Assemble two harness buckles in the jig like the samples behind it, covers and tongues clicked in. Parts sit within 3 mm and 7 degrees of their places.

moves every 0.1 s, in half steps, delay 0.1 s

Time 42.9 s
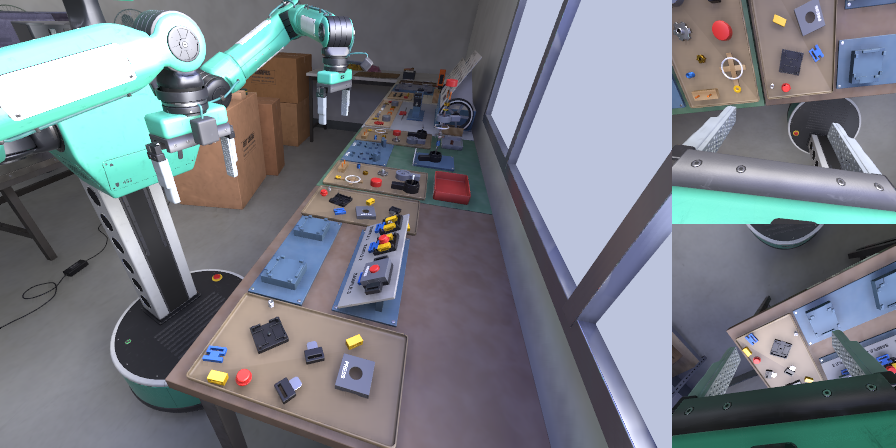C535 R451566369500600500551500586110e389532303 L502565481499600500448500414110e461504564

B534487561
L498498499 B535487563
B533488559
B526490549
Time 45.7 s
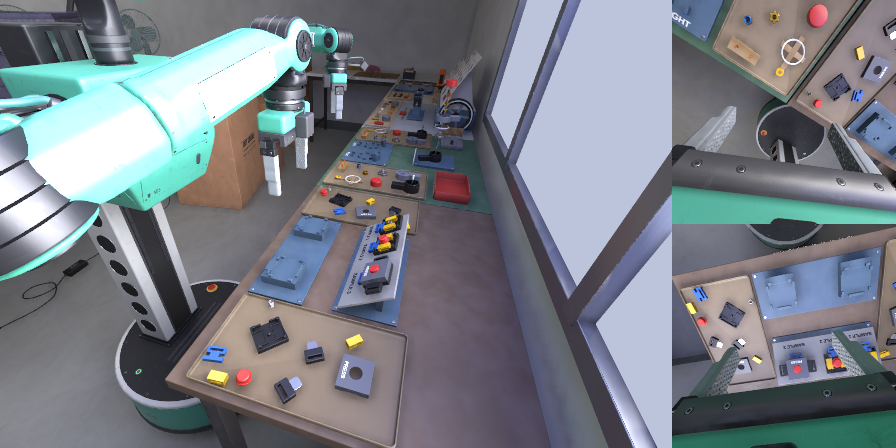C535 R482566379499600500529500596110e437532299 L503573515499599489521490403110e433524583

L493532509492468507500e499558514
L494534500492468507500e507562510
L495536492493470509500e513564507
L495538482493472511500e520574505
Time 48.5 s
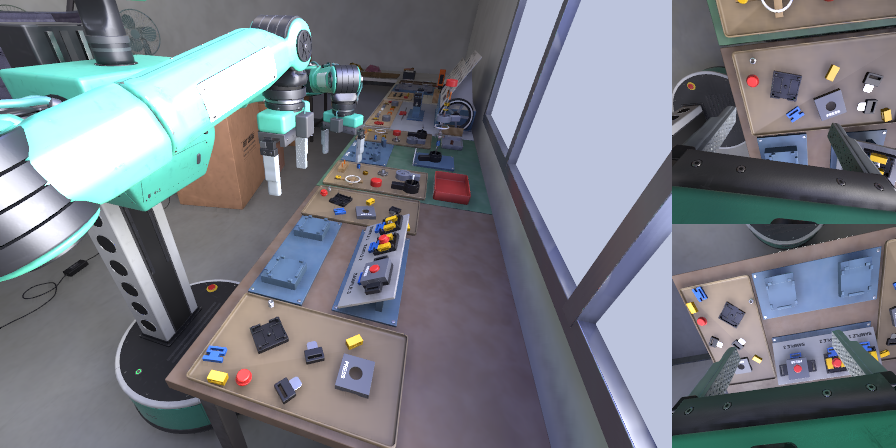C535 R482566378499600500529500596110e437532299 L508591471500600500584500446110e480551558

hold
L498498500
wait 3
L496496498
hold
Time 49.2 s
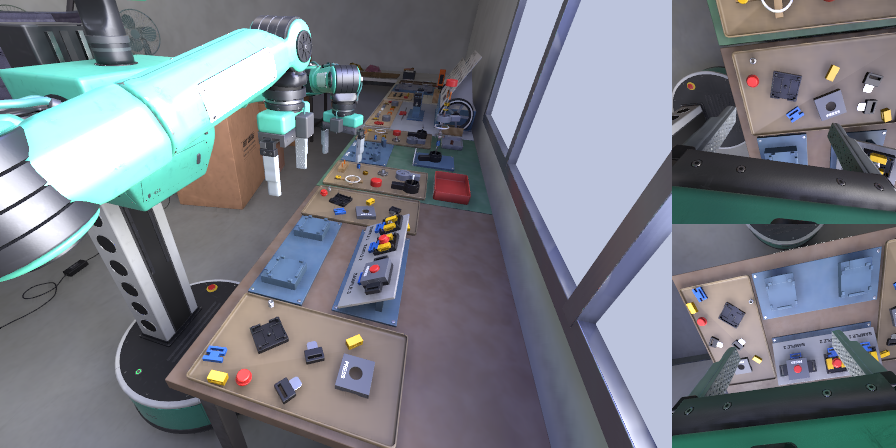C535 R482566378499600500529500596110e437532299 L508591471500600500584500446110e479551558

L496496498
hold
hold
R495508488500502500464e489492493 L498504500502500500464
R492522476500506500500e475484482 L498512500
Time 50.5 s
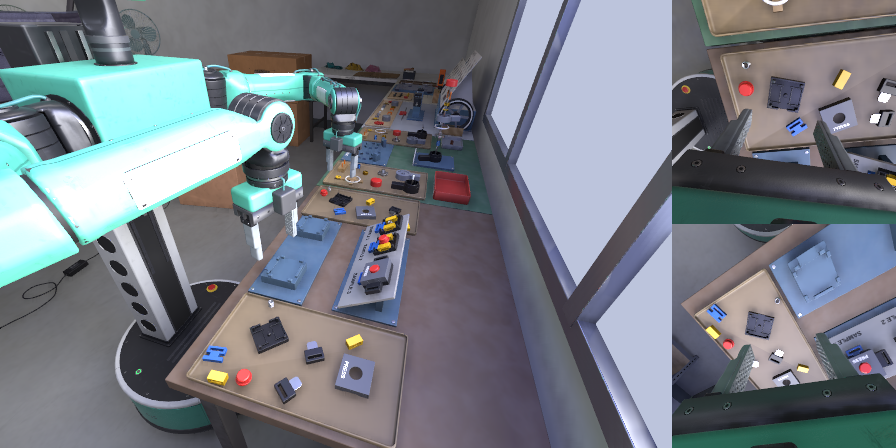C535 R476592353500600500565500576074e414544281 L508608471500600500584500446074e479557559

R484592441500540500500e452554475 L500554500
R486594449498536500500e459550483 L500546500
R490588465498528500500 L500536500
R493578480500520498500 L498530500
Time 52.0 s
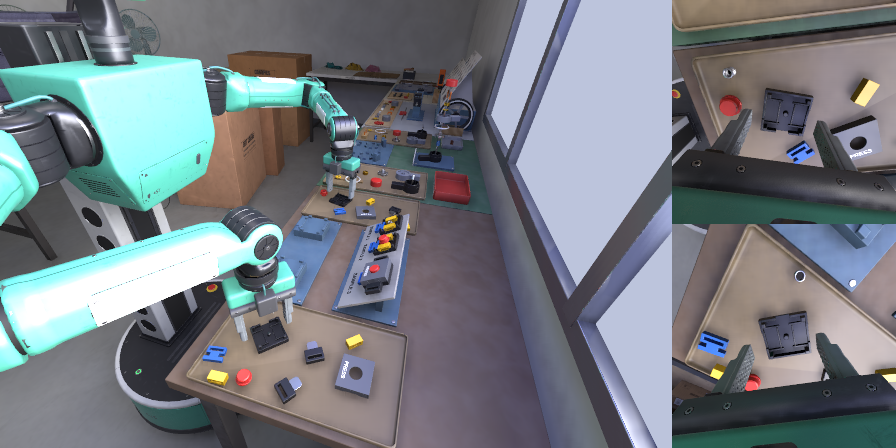C535 R473624339500600500588500548074e404557277 L508623471500600500584500446074e478562558

hold
R498512502 L500512500
R500524504 L500524500500498500500
R500528502 L500528500
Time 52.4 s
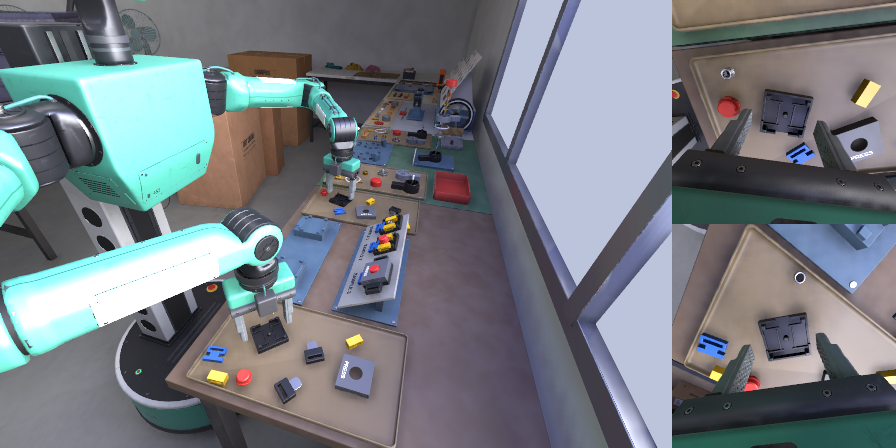C535 R473626340499600500588500548074e405559277 L508626471500600500585500447074e478564558

R498524500 L500522500
R498516500 L498516500
R498508500 L498508500
hold
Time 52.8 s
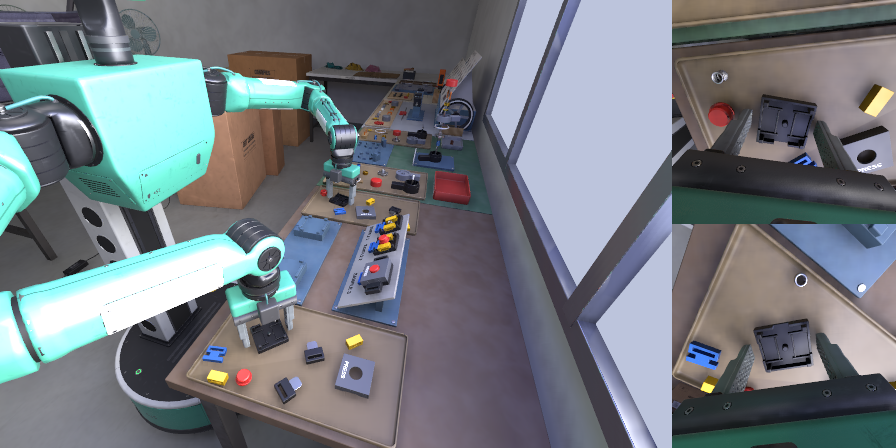C535 R473630340499600500588500548074e405560277 L509630471500600500585500447074e478565558

R498500500
R498500500500500500460 L498498500500500500460
R498498500500500500460 L498498500500500500460
R500498500500500500460 L498498500500500500460
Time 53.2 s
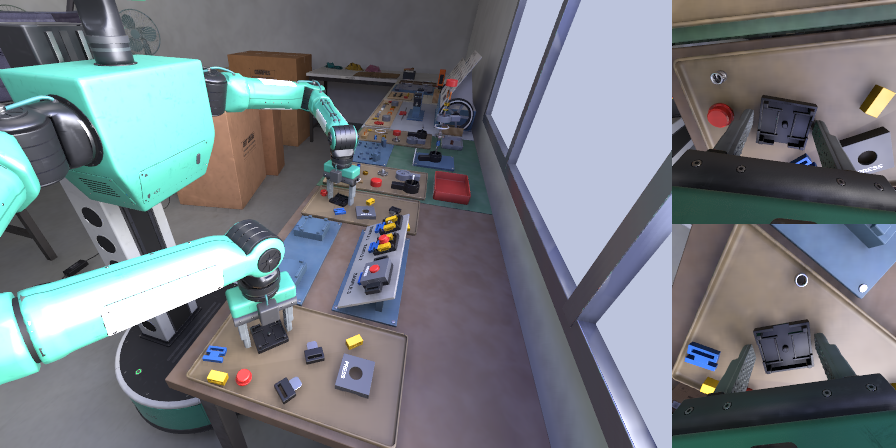C535 R473631340499600500588500548059e405560277 L509630471500600500585500447059e478565558

R500498500500500500490 L498498500500500500490
R498498500500500500490 L498498500500500500490
R498498500500500498490 L498498500500500500490
hold
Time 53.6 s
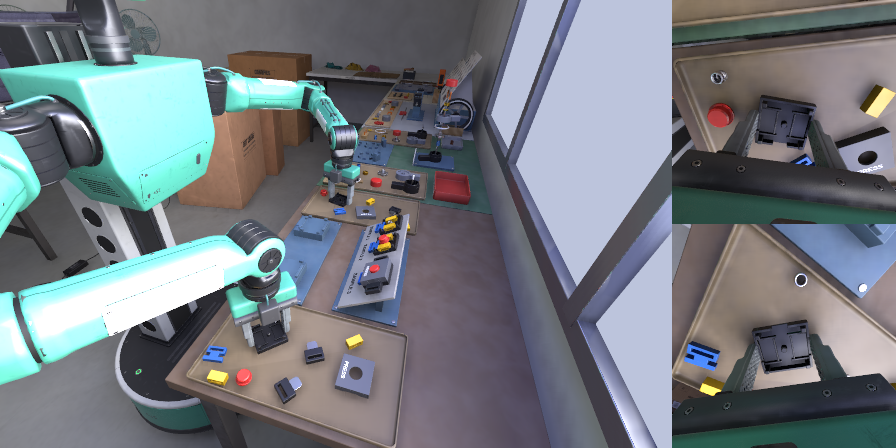C535 R473631340500600500588500548059e405560277 L509630471500600500585500447059e478565558

R498498500500500500500
hold
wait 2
R498488500 L498486500
R498476502 L498470498500504500500
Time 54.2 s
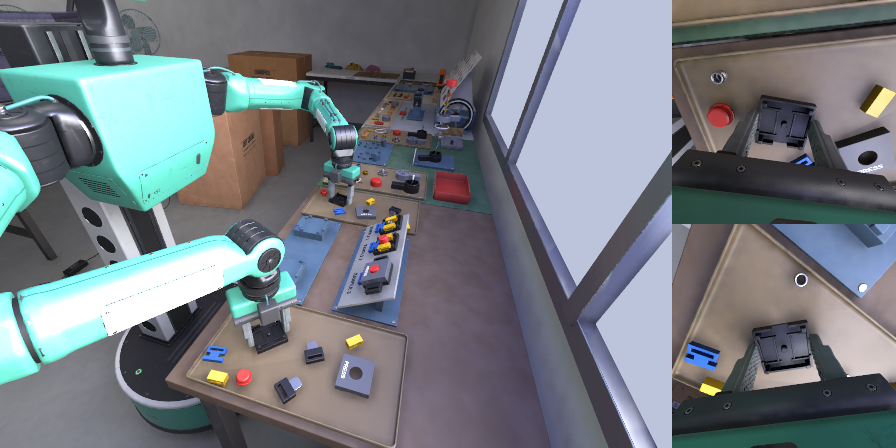C535 R473631340500600500588500548059e405560277 L508630471500600500585500447059e478565558

R498460504500492500500 L493454490500514500500e510480493
R499452514500484500500 L488448477500528500500
R501456540500472500500 L476456448500548500500
R503466566500462500500e552486520 L465472424500562500500
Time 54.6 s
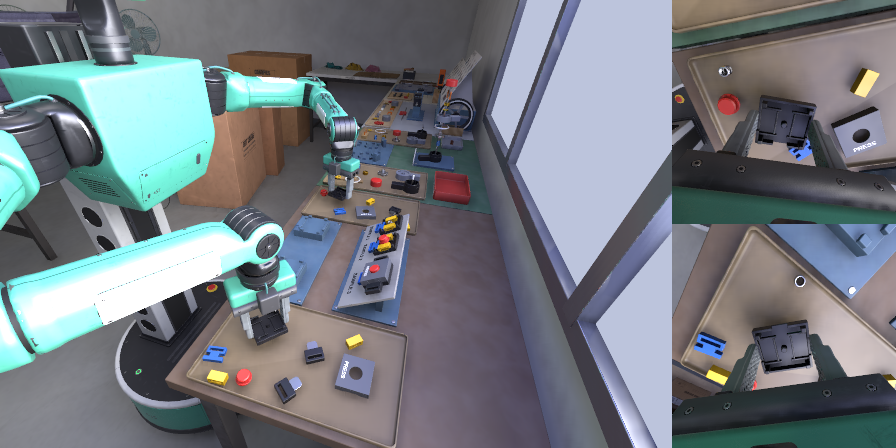C535 R473622342500600500584500555059e407557278 L507621467500600500576500435059e482562554

R508480580500454500500e566490529 L460486411500572500500
R506490586500448500500e573496537 L458494409500578500500
R504494588500446500500e571500537 L458496409500580498500
R506494588500450500500 L458494411500578498500
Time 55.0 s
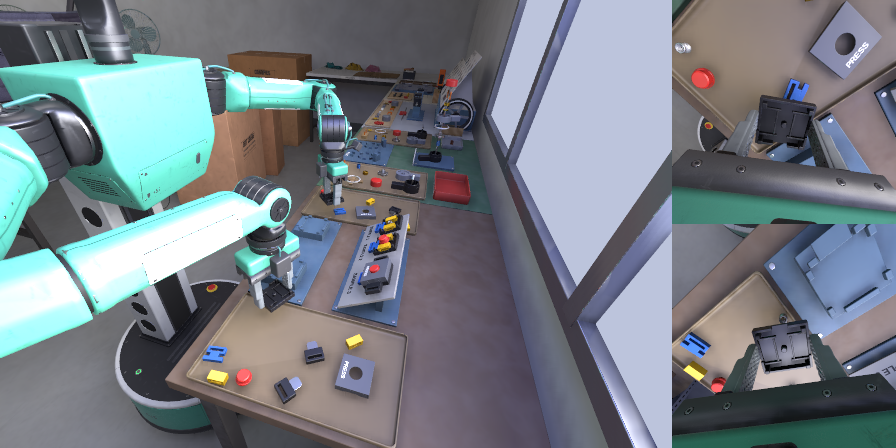C535 R474619359500600500559500581059e421555285 L499618448500600500530500405059e493563538

R506498582500458500500 L458496415500572500500e540500411
R505500572500464500500 L462498420500560500500
R502506556502474500500 L469504434500544500500
R501510540502484500500 L474510450500528500500
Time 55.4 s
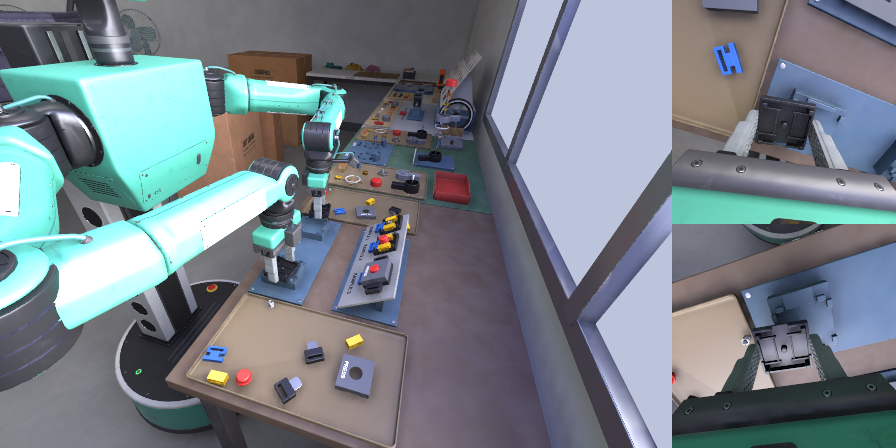C535 R475619376500600500532501595059e434556294 L491618430501600500481500402059e500563521

R500512524 L484512469498514500500
R499510512 L491512487498506500500
R498506504 L496508496
L498502500
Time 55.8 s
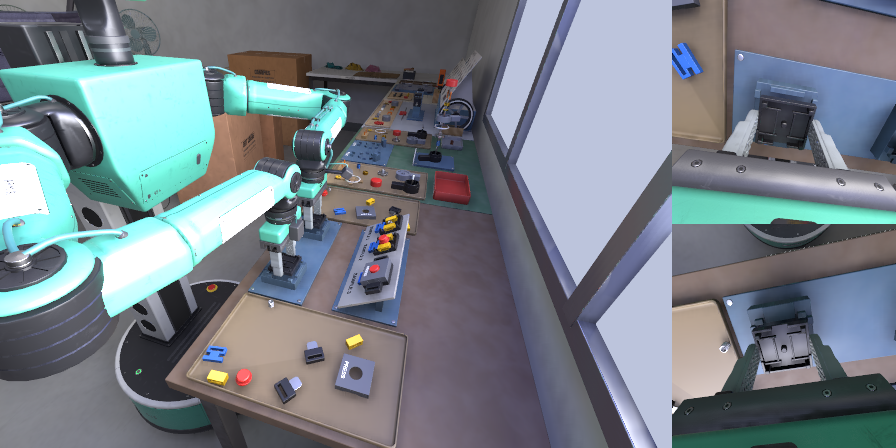C535 R475621380499600500528500596059e436558296 L489621425501600499471500404059e501565516

hold
hold
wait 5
R498500502 L500502504
R498502500 L502504506
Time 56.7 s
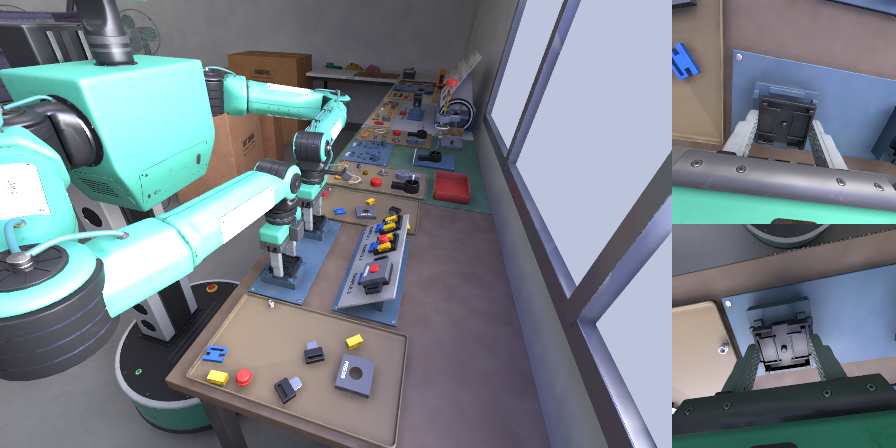C535 R475622380500600500528500596059e436558296 L489621425501600499471500404059e501565517

R498504500 L500504504
R498504500 L498504502
R498506500 L498504500
R498506502 L498506500
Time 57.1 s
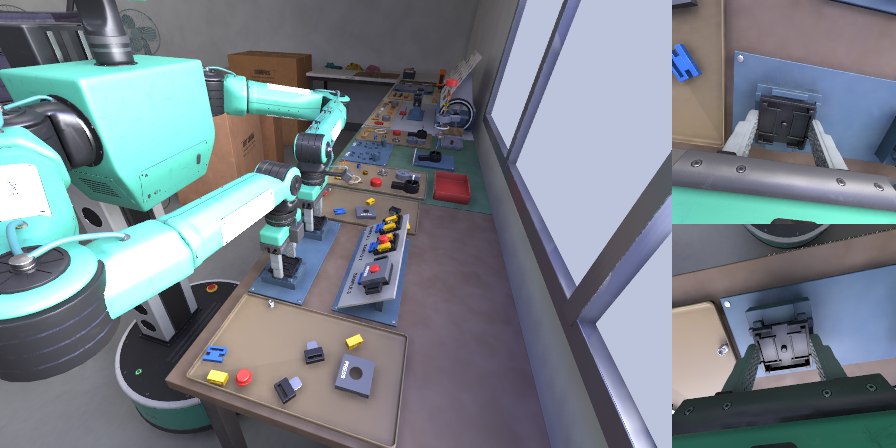C535 R475623380500600500528500596059e436559296 L489622425500600499472499404059e501566517

R498506502 L498508500
R498508502 L498506500
R496506500
hold
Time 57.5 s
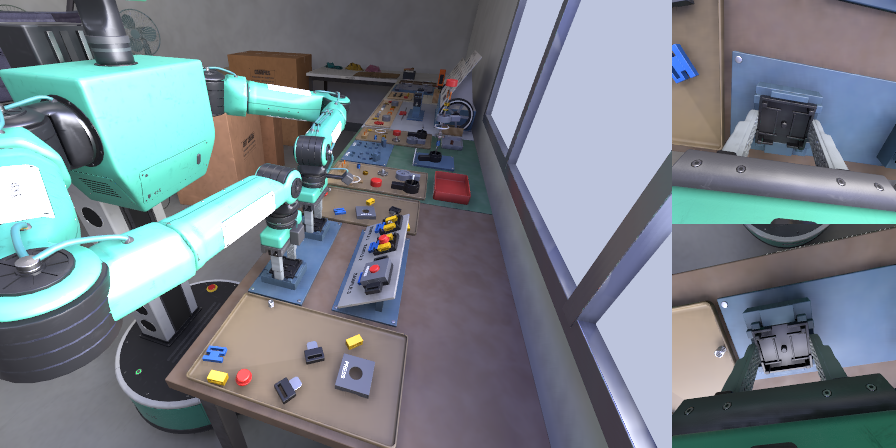C535 R476624380500600500528500596059e436559296 L489624425500600499471500404059e501567517

L498500502
hold
R496498500500500500510 L498500502498500498510
R496498500500500500506 L498500500498500498506
R498498500 L498500500500500500500
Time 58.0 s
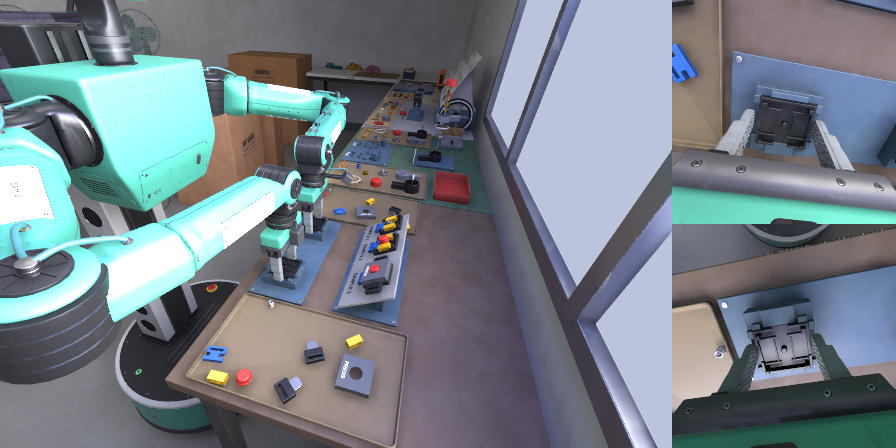C535 R475624380500600500528500596065e436559296 L489624425501600499472499404065e501567518

hold
hold
hold
R498484502 L498494500
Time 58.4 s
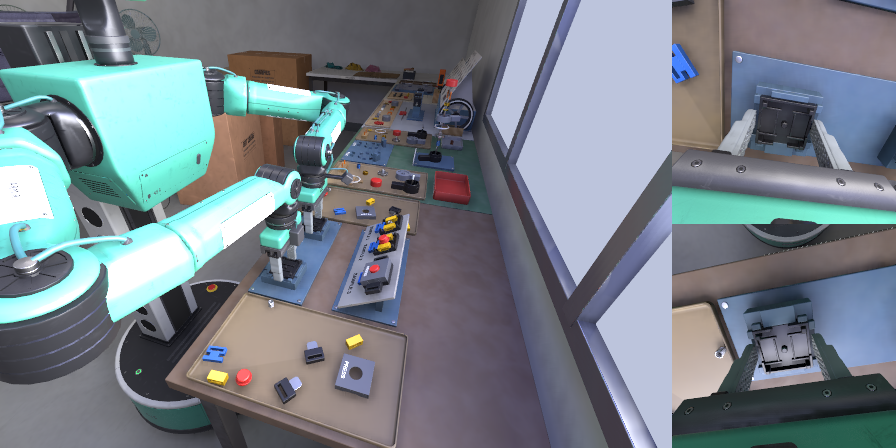C535 R475624380500600501528500596065e436559296 L489624425501600499472500404065e501567517

R496470498500504500500 L498488500
R489460483500528500500 L498480500
R479460463500556500500 L498474502
R472472450500576500500 L502470506500508500500
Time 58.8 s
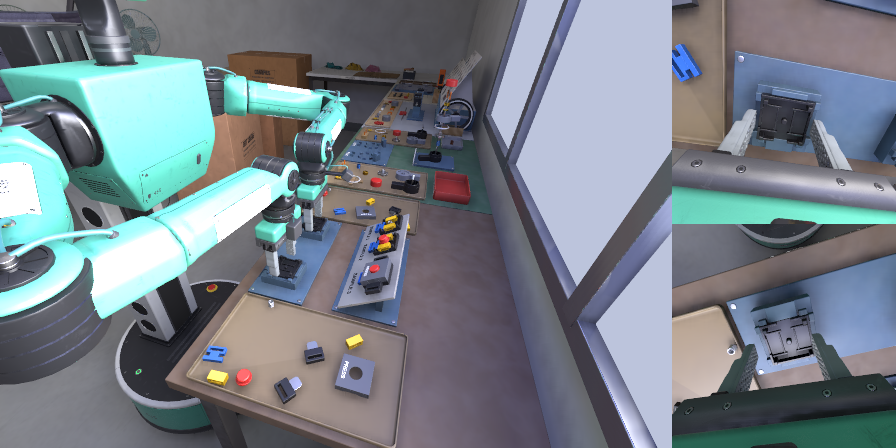C535 R474617376500600500547500588065e432556293 L489620425501600499472499404065e501565517

R468488444500588500476 L507470514500516500500
R470500444500592500500e443498462 L514476529500526500500
R472504448500592500500 L521486541500534500483
R473504454500590500500 L525496548500540500500
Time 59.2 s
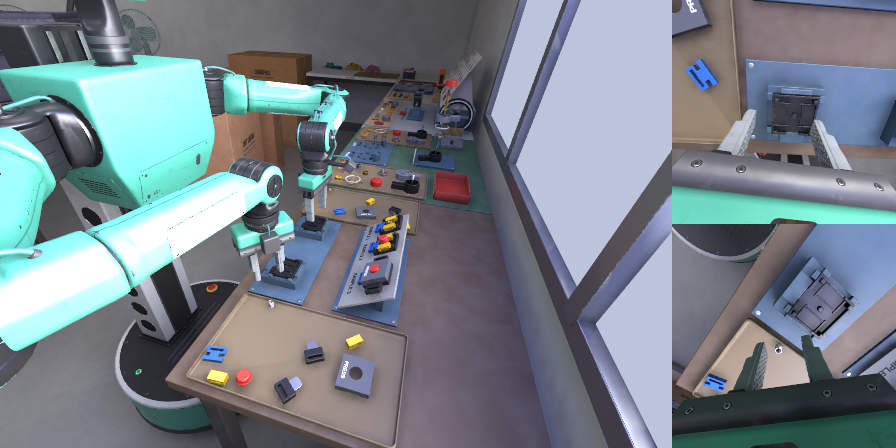C535 R468616364500600501591500541041e420556284 L492616431501600499455499411055e499562524

R473504456500592500500 L526500550502544500500e483488547
R475502456498592500500 L525504548502546500500e483488543
R475502456500592500500 L525506546500548500500
R475504456500592500500 L525506548500548500500
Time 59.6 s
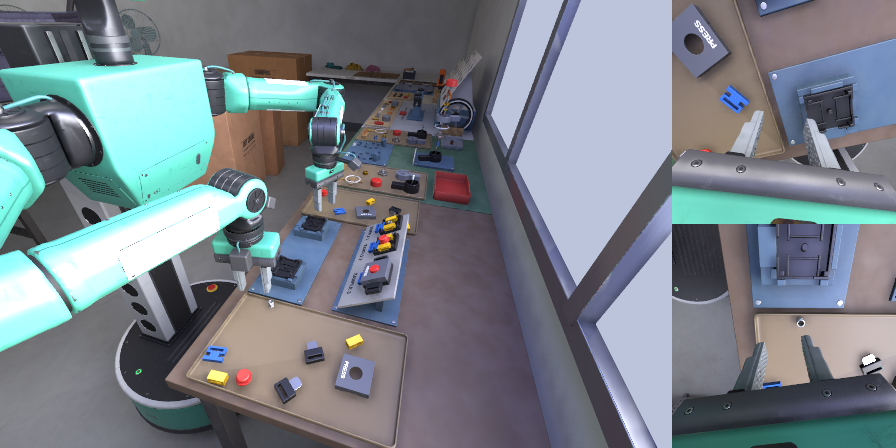C535 R463617354500600500596500474041e409557279 L498617441500600499428499431048e495560534

R477504454500592500500 L523506548500548500500
R475502454500590500500e447494482 L523508546500546500500
R473504452500590500500 L523510545502540500500
R472504450500590500500 L521510541502532500500
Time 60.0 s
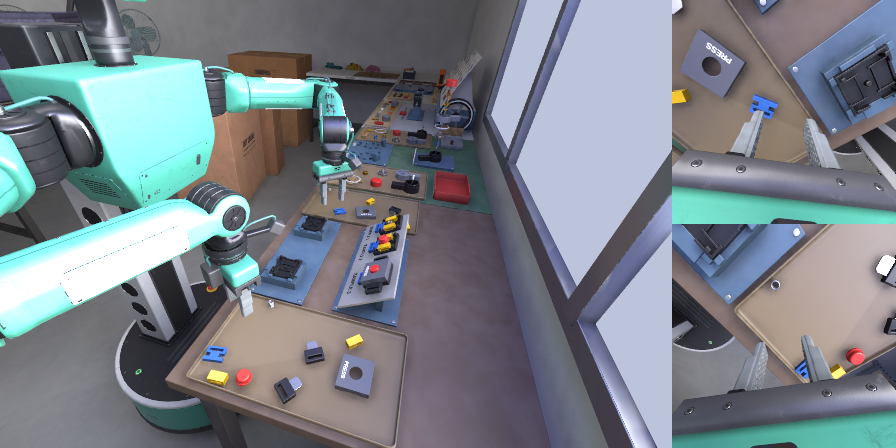C535 R458618344500600501559501419041e396557274 L503619451499600499409499459048e490560543

R470506446500590500500 L518512535500526500500
R468510442500586500500 L514514527500518500500
R468516444498576500500 L507514520500512498500
R477520457498550500500 L503512510e496498504
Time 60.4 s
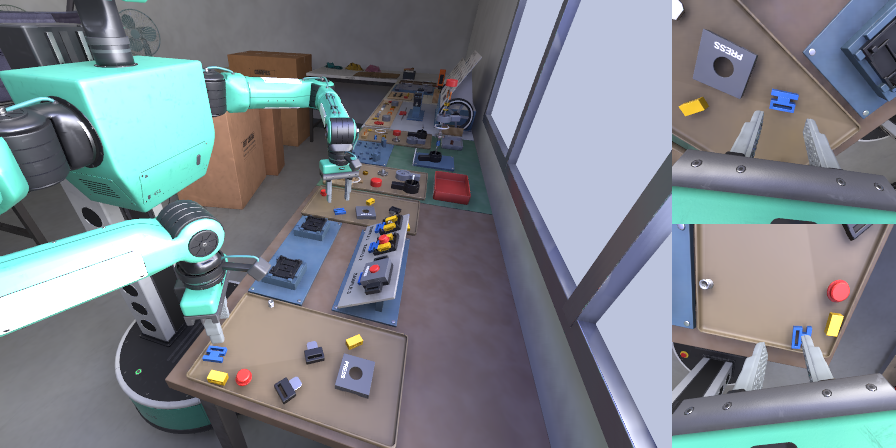C535 R452621332500600500500500400041e381557271 L506622457499600499404499473048e487561548

R486520477500524500500 L502510506
R495512490
hold
L498498500500500500500
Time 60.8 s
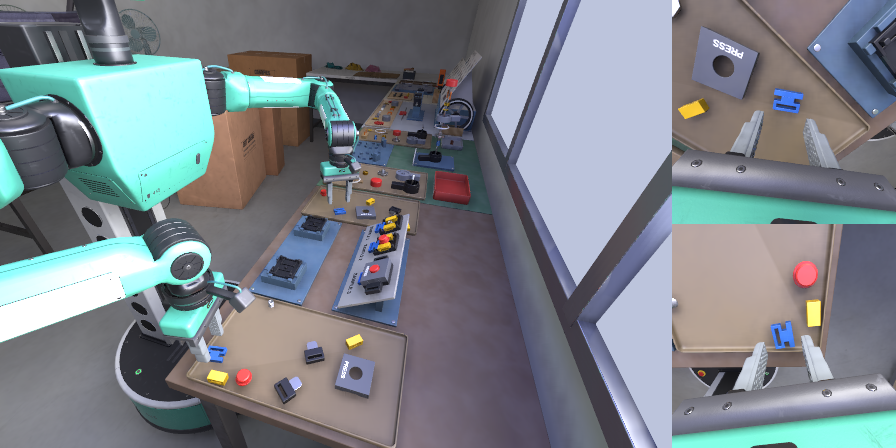C535 R450624329500600500489500401041e378557271 L507623457500600499404499473048e487560548

hold
R498500502 L498500500
R498512502 L498512500
R500524504 L498526498
R502526502 L498530498
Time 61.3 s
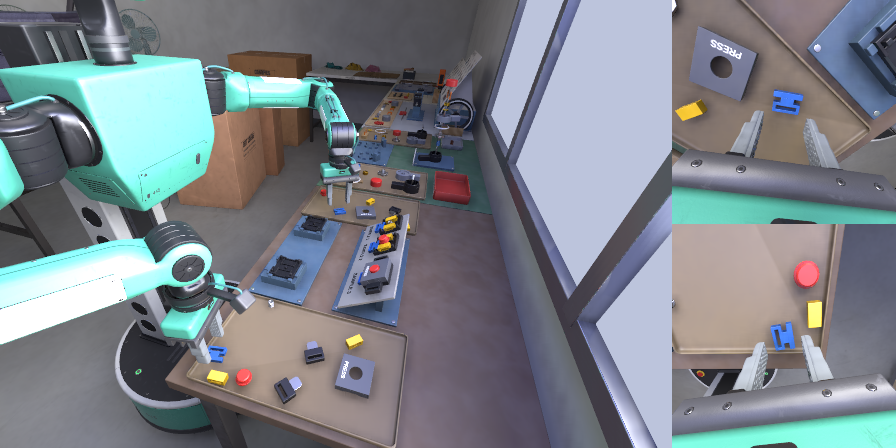C535 R450626329500600500489500401041e378558271 L507626457500600499404499473048e487562548

R500520502 L498524500
R498514502 L498514502
R498506502 L498508500
hold
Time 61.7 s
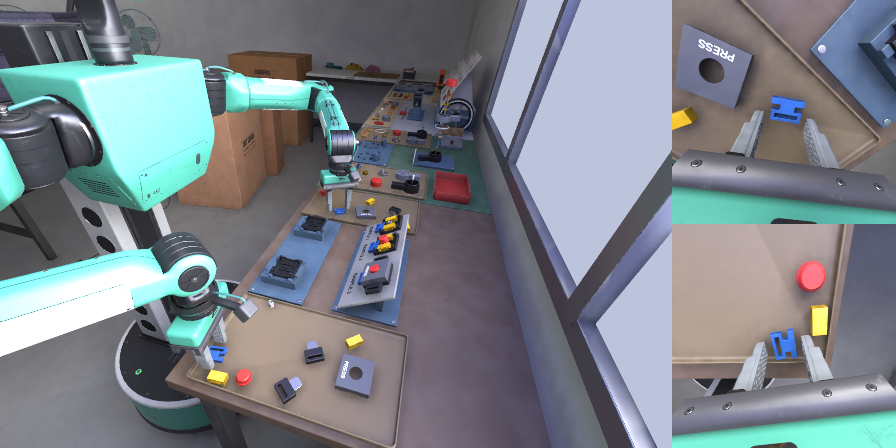C535 R450630329500600500489500401041e379559271 L507630457500600499404499473048e487563547

R498500500
R498500500500500500460 L498498502500500500460
L498498502500500500460
L498498500500500500460
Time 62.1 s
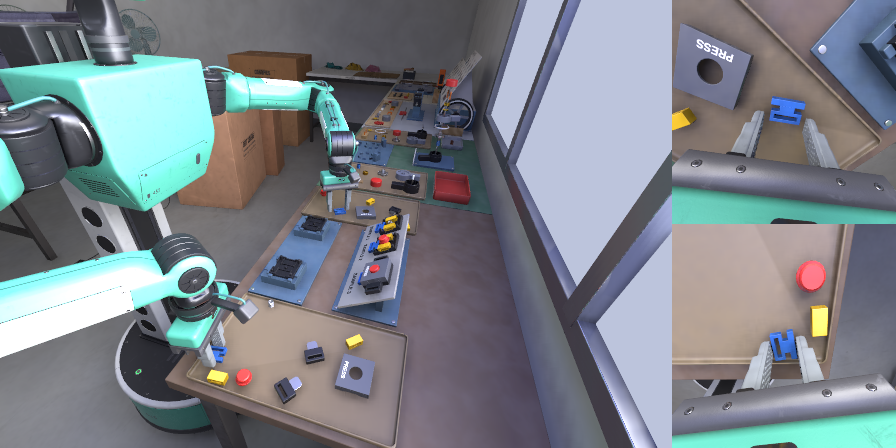C535 R450630329500600500489500401025e379560271 L507630457499600499404499473034e487563547

L500498500500500500490
L500498500500500500490
L498498502500500500490
hold
hold
